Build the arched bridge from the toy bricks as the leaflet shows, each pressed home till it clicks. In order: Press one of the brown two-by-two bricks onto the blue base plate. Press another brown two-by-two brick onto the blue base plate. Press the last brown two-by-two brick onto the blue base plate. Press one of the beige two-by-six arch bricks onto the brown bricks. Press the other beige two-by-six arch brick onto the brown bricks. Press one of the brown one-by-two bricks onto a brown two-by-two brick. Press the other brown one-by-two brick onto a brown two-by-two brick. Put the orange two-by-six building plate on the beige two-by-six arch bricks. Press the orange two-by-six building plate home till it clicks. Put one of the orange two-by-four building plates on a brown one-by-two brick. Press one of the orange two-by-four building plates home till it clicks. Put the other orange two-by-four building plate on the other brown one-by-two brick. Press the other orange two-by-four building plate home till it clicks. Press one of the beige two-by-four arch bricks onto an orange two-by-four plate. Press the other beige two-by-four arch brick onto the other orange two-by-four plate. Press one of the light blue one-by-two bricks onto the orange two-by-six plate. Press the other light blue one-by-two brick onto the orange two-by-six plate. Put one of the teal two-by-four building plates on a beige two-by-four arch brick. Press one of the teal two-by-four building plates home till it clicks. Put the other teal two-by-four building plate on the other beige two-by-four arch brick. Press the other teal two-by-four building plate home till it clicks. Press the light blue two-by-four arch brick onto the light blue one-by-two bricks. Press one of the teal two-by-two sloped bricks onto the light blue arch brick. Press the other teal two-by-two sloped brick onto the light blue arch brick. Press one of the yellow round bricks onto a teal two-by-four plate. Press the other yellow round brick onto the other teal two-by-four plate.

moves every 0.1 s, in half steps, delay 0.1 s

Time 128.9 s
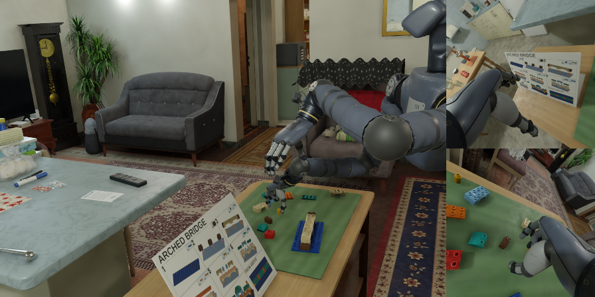C516 R538677635497600504439495579034t515513624i515581625m506544574r490541565l479539559e635641645 L538597530500600500593500537096t515512623i521394624m504394625r487393622l472396602e584560461

R477528507500514500500r500499501
R491518507
hold
hold
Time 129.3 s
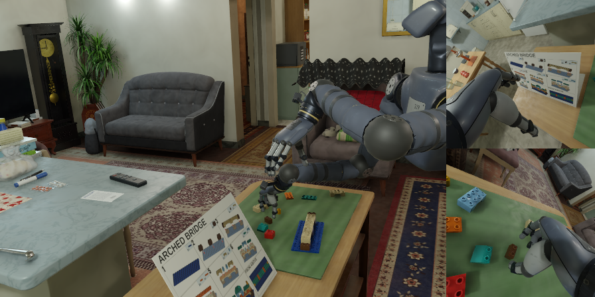C516 R533682636498600504446496584034t515513624i515581625m506544574r490540566l478539560e628640639 L538597530500600500593500537096t515512623i521394624m504394625r487393622l472396602e584560461

hold
R504512500t500504500i499496500
R504520500t500505500i499495500
R504526500500502500500i500495500
R502526500t500504500i500495500
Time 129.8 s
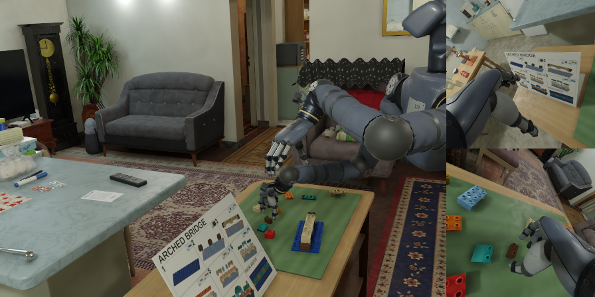C516 R533684636498600504446496584030t515516624i515578625m506544574r490540566l478539560e628640639 L538597530500600500593500537096t515512623i521394624m504394625r487393622l472396602e584560461

R502520500t500504500i500495500
R502512500i500495500
Rt500503500i500495500
Rt500504500i500495500
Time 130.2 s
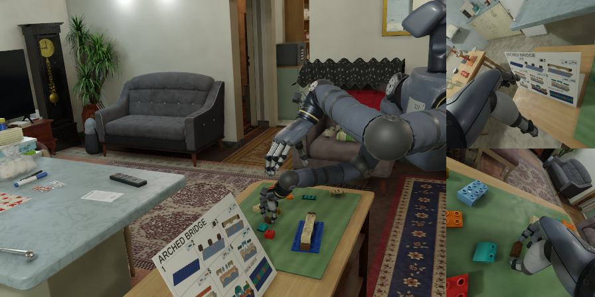C516 R533688636498600504447495585023t515520624i515572625m506544574r490540566l478539560e628641638 L538597530500600500593500537096t515512623i521394624m504394625r487393622l472396602e584560461

Ri500495500
Rt500504500i500495500
Rt500501500i500499500
Rt500507499i501492498m500500499r500500499l501500499
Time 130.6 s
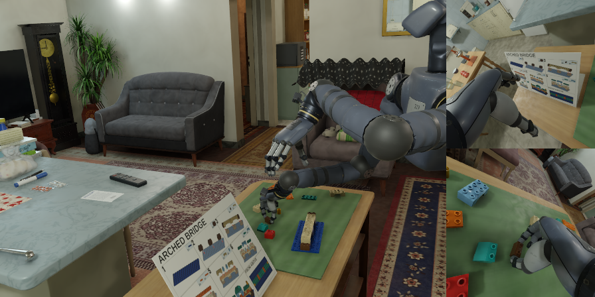C516 R533688636498600504447495585017t515523624i515567626m506544574r490540566l478539560e628641638 L538597530500600500593500537096t515512623i521394624m504394625r487393622l472396602e584560461

Rt501515496i502484495m500500497r500500497l501500497
Rt502521494i503479493
R504500498500498502500t502521494m500500497r500500497l501500497
R512488481500492502500t502521494i504479493m500500497r500500497l501500498
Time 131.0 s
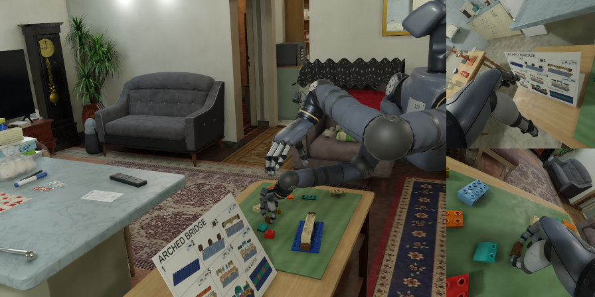C516 R533688636498600504447495585015t515525624i515566625m506544571r490540563l479539557e628641638 L538597530500600500593500537096t515512623i521394624m504394625r487393622l472396602e584560461

R521472462500486500500m500500497l501500498
R532462435500478500500m500500497r500500497l500500498
R541458414500470500500e505504493
R546458401500466500500i502479493m500500497r500501497l500500498e505504491
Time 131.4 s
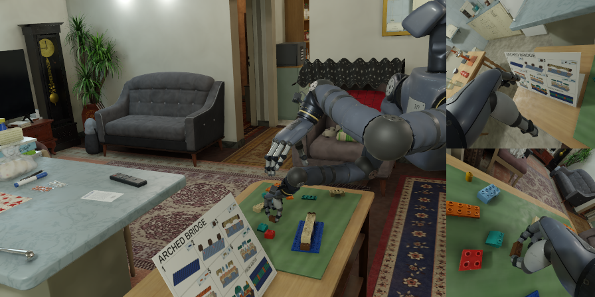C516 R538682625496600503436495577015t515525624i516566625m507544568r490540560l479539555e632642638 L538597530500600500593500537096t515512623i521394624m504394625r487393622l472396602e585560461

R549460395500462500500e502504482
R552464389500460500500m500500497r500501498l500501498e494500485
R552472389500462498500e480494496
R547486397500464498500e479496491
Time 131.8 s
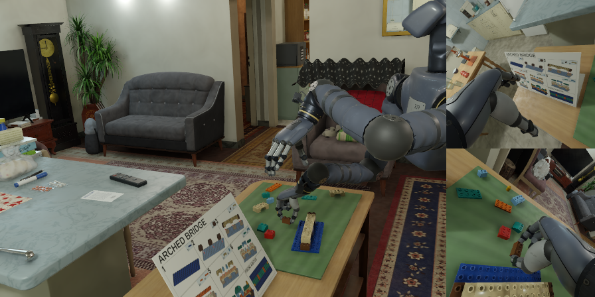C516 R548673602495600503417495555015t515525624i515566625m507544565r490541557l479540552e636644637 L538597530500600500593500537096t515512623i521394624m504394625r487393622l472396602e585560461

R541500408498466500500m500501498r500501499l500501499e488502480
R535512424498472500500e495504477
R529516441498480500500e494502479
R521516462500486500500r499502499l500501499e492498485
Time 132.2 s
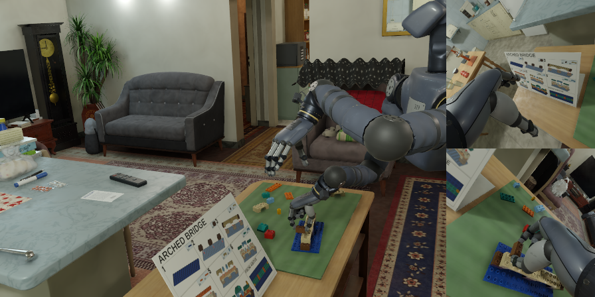C516 R556673583495600502406495535015t515525624i515566625m507545562r490541556l478541551e636644634 L538597530500600500593500537096t515512623i521394624m504394625r487393622l472396602e584560461

R513514479500492500500
R507510491
R502504498498498500500
hold
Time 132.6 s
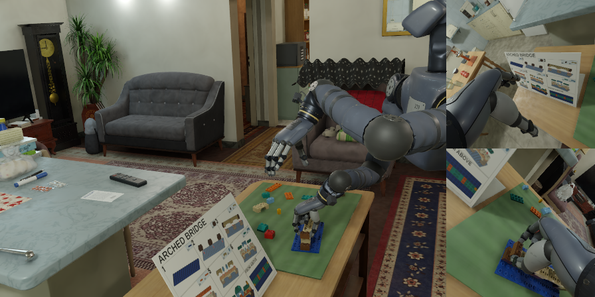C516 R558676578495600501405495530015t515525624i515566625m507545562r490543556l478542551e637645633 L538597530500600500593500537096t515512623i521394624m504394625r487393622l472396602e584560461

hold
R502504502
R502510502
R504516502502502500500
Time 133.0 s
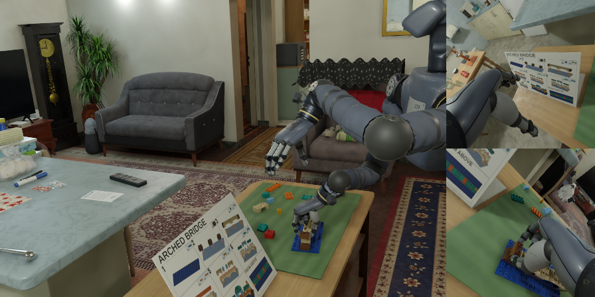C516 R558676578496600501405495530015t515525624i515566625m507545562r490543556l478542551e637645633 L538597530500600500593500537096t515512623i521394624m504394625r487393622l472396602e584560461

R504520502
R504520500
R504518502
R504514502
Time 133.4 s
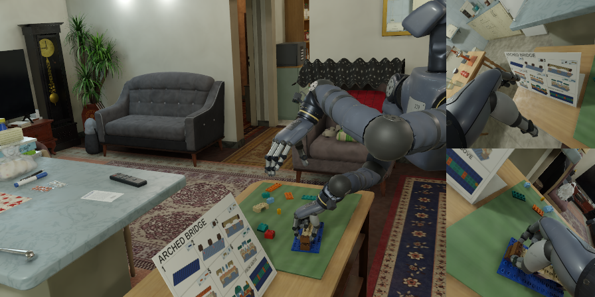C516 R558680578496600502405495530015t515525624i515566625m507545562r490543556l478542551e638645633 L538597530500600500593500537096t515512623i521394624m504394625r487393622l472396602e584560461

R502512502
R502514500
R502518500
R502516502
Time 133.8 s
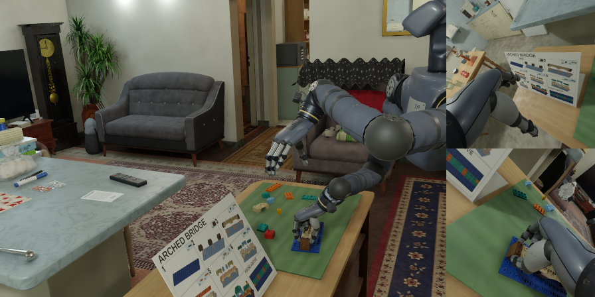C516 R558682579495600502405495530015t515525624i515566625m507545562r490543556l478542551e639645633 L538597530500600500593500537096t515512623i521394624m504394625r487393622l472396602e584560461

hold
hold
R502506502t502516496i502485495
R502504502t501505499i501495499
R502504502t500499500i500501500
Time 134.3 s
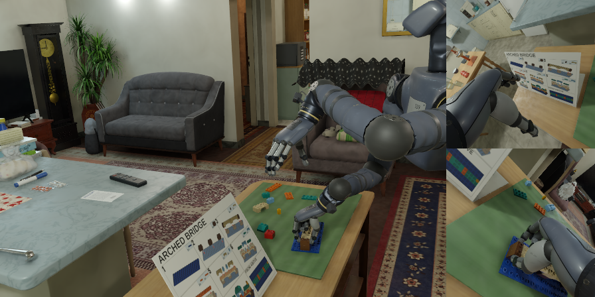C516 R558682579495600501405495530016t515525624i515566625m507545562r490543556l478542551e639645633 L538597530500600500593500537096t515512623i521394624m504394625r487393622l472396602e584560461

R502502502t500498500i500502500
Rt500497500i500503500
R502496500t500496500i500504500
R502484500t500492500i500509500m500499505r500498504l501498503
R502472500t500495500m500499506r500499504l500499503
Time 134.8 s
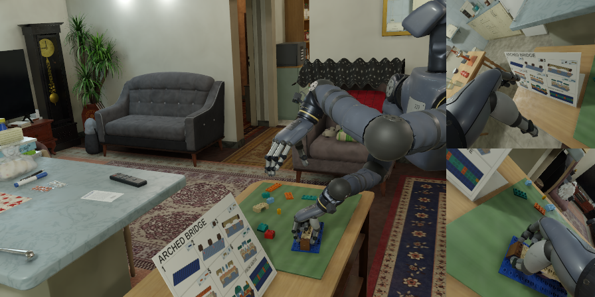C516 R558682579496600502405495530021t515521624i515569625m507545562r490543556l478542551e639645633 L538597530500600500593500537096t515512623i521394624m504394625r487393622l472396602e584560461

R502468500m500500506r500498507l501498506
R502468500i500502500m500500506r500500504l500499503e474494499
R504482500m500500506r500500504l501498503
R504496502r500500502l501499503
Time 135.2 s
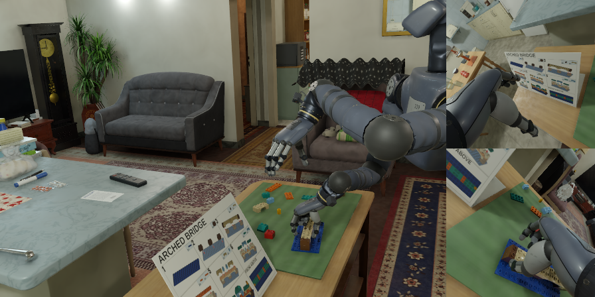C516 R558675579495600502405495530030t515516624i515577625m507544570r490541562l478540556e637645633 L538597530500600500593500537096t515512623i521394624m504394625r487393622l472396602e584560461

Rr500500502
Rr500500502
R502500500
Rt500497501i500505501
Rt500489502i500514502
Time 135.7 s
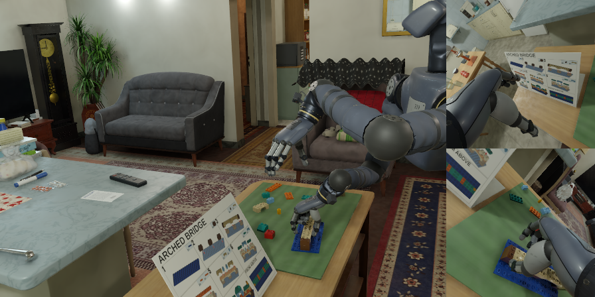C516 R558675579496600502405495530030t515516624i515577625m507544574r490541565l479539559e637645633 L538597530500600500593500537096t515512623i521394624m504394625r487393622l472396602e585560461

Rt500479500i500519500r500499500
Rt500477498i500521497l500500501
Rt500483497i500515497r500499501
hold
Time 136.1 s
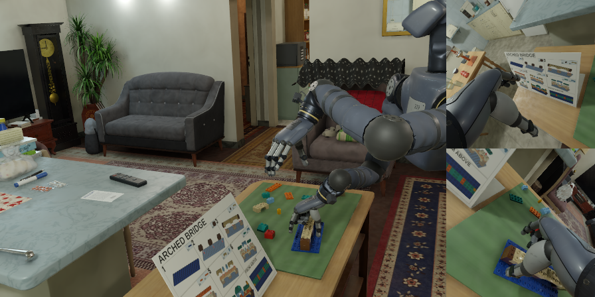C516 R558674579496600502405495530058t515497625i515597626m507544574r490540566l479539559e637645633 L538597530500600500593500537096t515512623i521394624m504394625r487393622l472396602e585560461

hold
Ri501500500
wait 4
R502502504t500502501i499498501
R501504522t500515502i499485502
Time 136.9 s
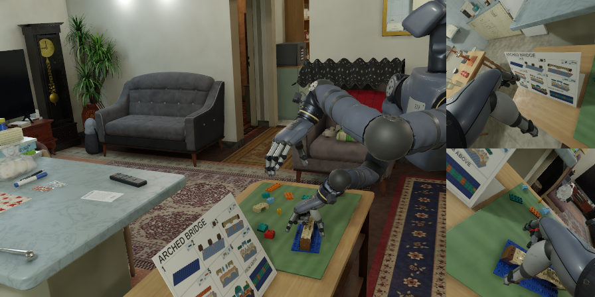C516 R558674579495600502405495530071t515488623i516605624m507544574r490540566l479539560e637645633 L538597530500600500593500537096t515512623i521394624m504394625r487393622l472396602e585560461

R500504546500502500500t501517499i500483498
R497506574498506500500t500514497i500487496
R497508596498508500500t500508492i500490486
R494508614500510500500t501510485i501490485e510480570
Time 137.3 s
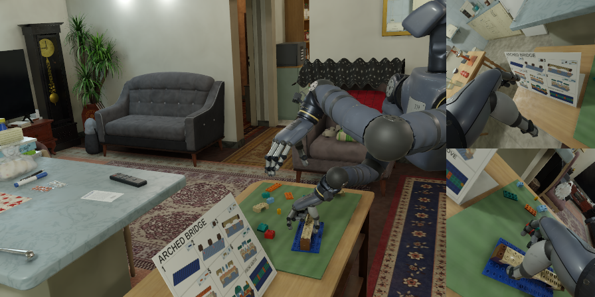C516 R558675588496600501405496532046t515505623i515588623m507544574r490540566l479539560e639644639 L538597529500600500593500537096t515512623i521394624m504394625r487393622l472396602e584560461

R493508622500510498500t501511492i500496498r500500499e507474575
R493508624500510498500t500512497i501491498m500500498r500500498l500501498
R495510624500510500500t500502495i501499496m500500501r500501500l500501500
R495512624500508500500t500505497i501493496m500500499r500500499l500500499
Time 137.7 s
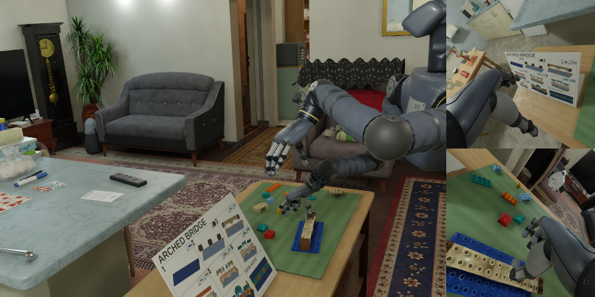C516 R556677614497600501408497539029t516517612i515579615m507544573r490540566l479539559e645639656 L538597530500600500593500537096t515512623i521394624m504394625r487393622l472396602e585560461

R493510626500508500500t500511495i501490496m500500497r500500497l501500498
R493512626500510498500t499497500i500500498m500500501r500500501l501500500e503464555
R495512624500510498500t500494498i500506498l500500501e500462550
R495512624500510500500r500500502e499464542
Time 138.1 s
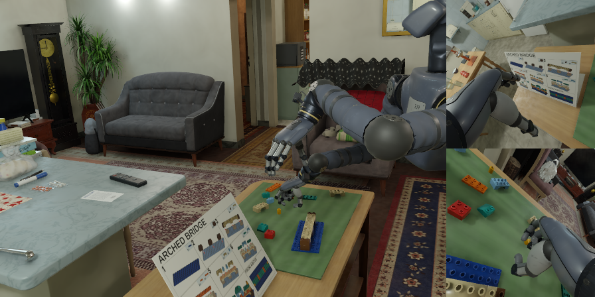C516 R554679641498600501411498545017t516525608i517569608m507544572r490540564l479539558e651631670 L538597530500600500593500537096t515512623i521394624m504394625r487393622l472396602e585560461

R495512624500510500500l500500501
R495514624500510500500
R495512624500510500500
R495512624500510500500
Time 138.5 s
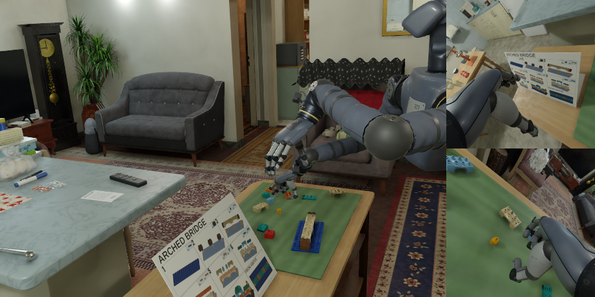C516 R552681668499600501414498552029t516516607i516577607m507544575r490540566l479539560e654622680 L538597530500600500593500537096t515512623i521394624m504394625r487393622l472396602e585560461

R495512624500510500500
R495512624500510500500
R495510622500510500500
R496510614500510500500
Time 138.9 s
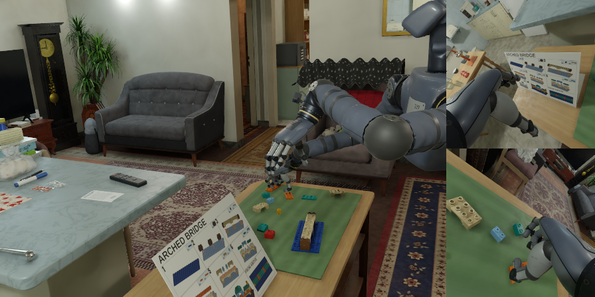C516 R550684696499600500418499558029t516516607i516578607m507544575r490540566l479539560e653617685 L538597530500600500593500537096t515512623i521394624m504394625r487393622l472396602e585560461

R497510606500508500500
R500510587500506500500
R500508564500506500500
R501506540
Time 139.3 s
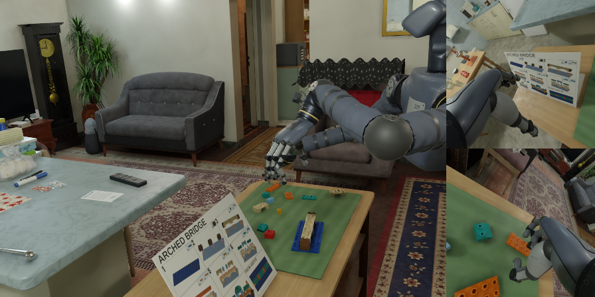C516 R549686719500600499422500563029t516516607i516578607m507544575r490540566l479539560e647614686 L538597530500600500593500537096t515512623i521394624m504394625r487393622l472396602e585560461

R503504523502502500500
R505502511
hold
hold
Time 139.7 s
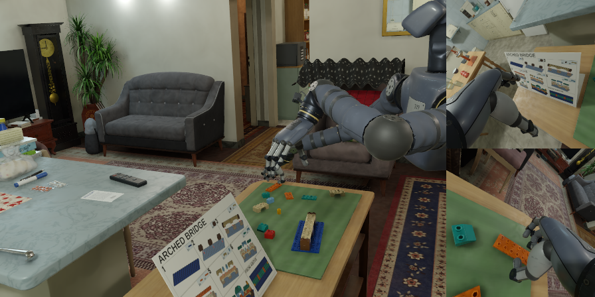C516 R548687725500600500423500564029t516516607i516578607m507544575r490540566l479539560e643614686 L538597530500600500593500537096t515512623i521394624m504394625r487393622l472396602e585560461

hold
hold
R504512498t500504499i500496500
R504524500t500505499i500495500
R504530500t501505500i500495500
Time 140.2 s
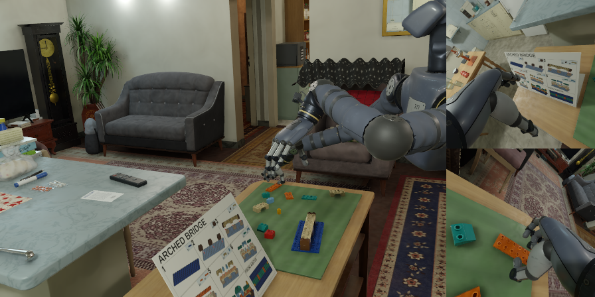C516 R548689725500600500423500564027t516518606i516576607m507544575r490540566l479539560e643614685 L538597530500600500593500537096t515512623i521394624m504394625r487393622l472396602e584560461

R506530499t501503500i501495500
R506524499500502500500t501502500i501495500
R504514498i500495500
R504506498t500501500i500495500
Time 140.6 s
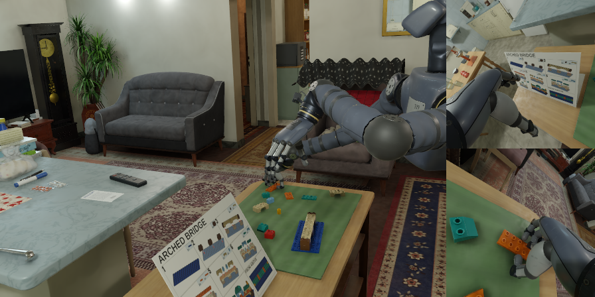C516 R548694725501600500424501564019t517522606i517569607m507544575r490540566l479539560e640616683 L538597530500600500593500537096t515512623i521394624m504394625r487393622l472396602e584560461

Rt500503500i500495500
Rt500504500i500501500
Rt500502499i500498499m500500499
Rt500506498i501494497m500500497r500500498l500500498
Rt501509497i502489496r500500497
Rt501510497i502488495m500500497l501500497
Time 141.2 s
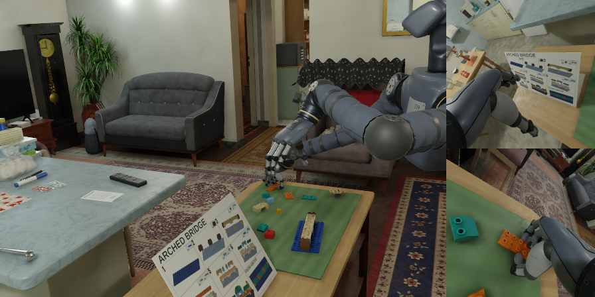C516 R548695725500600500424500565016t517524606i517567607m507544573r490540566l479539559e640617683 L538597530500600500593500537096t515512623i521394624m504394625r487393622l472396602e584560461

Rt501511496i502487495m500500497r500500497
R504500498m500500497r500500497l501501497
R504490498m500500497
R504478497m500500497r500500497l500500498e485490504
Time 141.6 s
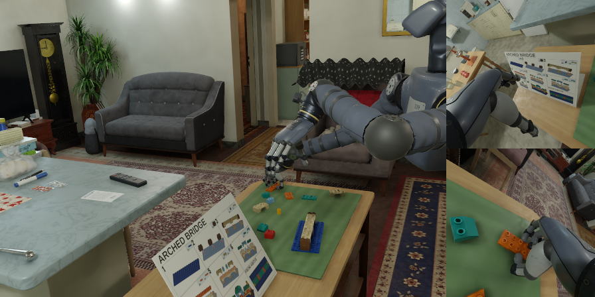C516 R548694725501600500424501564016t517525607i517567608m507544569r490540562l479539556e640617683 L538597530500600500593500537096t515512623i521394624m504394625r487393622l472396602e584560461

R507468479500498500500m500500497l500500498e499488508
R511464455500496500500m500500497r500501497l500500498
R517464425500494500500
R520468404500490500500m500500497r500501498l500501498
